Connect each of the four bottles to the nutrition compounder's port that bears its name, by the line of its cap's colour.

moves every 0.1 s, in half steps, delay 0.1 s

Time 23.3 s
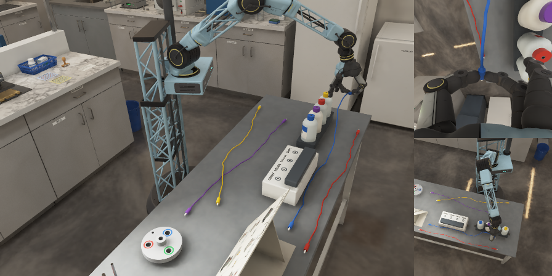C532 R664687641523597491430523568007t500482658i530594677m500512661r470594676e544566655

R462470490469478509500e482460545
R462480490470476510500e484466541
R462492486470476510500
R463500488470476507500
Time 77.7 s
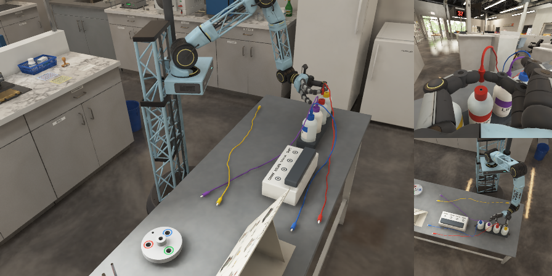C532 R637695663550500414414500450006t500482658i530589678m500511662r470589679e567584723

R500508496
R500514496i500503499r500504498
R499516497
R499514497i500502499
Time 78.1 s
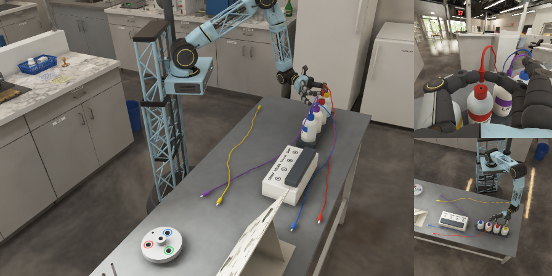C532 R637698662550500414414500450006t500482658i530593677m500511662r470593677e568586723

R499510497
R501510498
R500510500
R500510500
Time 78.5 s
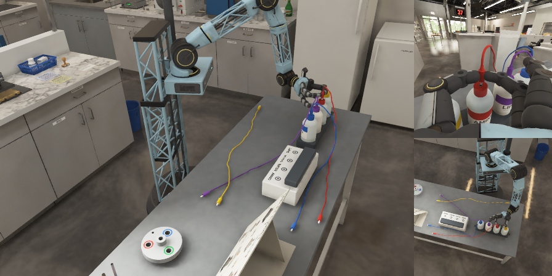C532 R637700662550500414414500450006t500481658i530593677m500511662r470593677e569588723

Rt500513491i500501500m500480487r500501500
Rt500515490m500476484
Rt500518488m500473481
Rt500520486m500470477
